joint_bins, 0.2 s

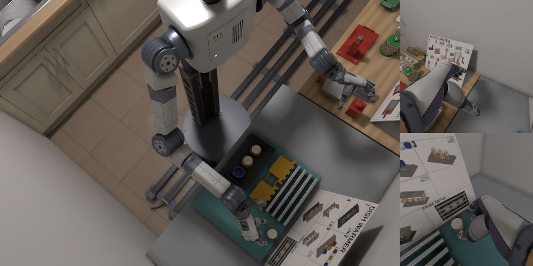R joints 22 24 -23 73 10 -39 78, 684 -268 82, 41 46 -79, 74 -68 0, 32, tips 15 14 124, 15 80 126, 7 44 74, -10 40 66, -21 39 59. L joints 6 30 -16 127 -11 -85 98, 534 287 260, 59 -20 -78, -45 -89 -11, 96, tips 15 12 123, 21 -106 124, 4 -106 125, -13 -107 122, -28 -104 102. Torso joints 896. Base. Camera 650 -416 1421, -32 14 -94, 61 79 -9

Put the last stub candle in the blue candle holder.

133 119 127 111 120 138 128 87 128 128 128 128 128 128 128 128 128 128 128 128 128 128 128 128 128 128 128 128 128 128 255 128 128 128 128 128 128 128 128 128 128 128 128 128 128 128 128 128 128 128
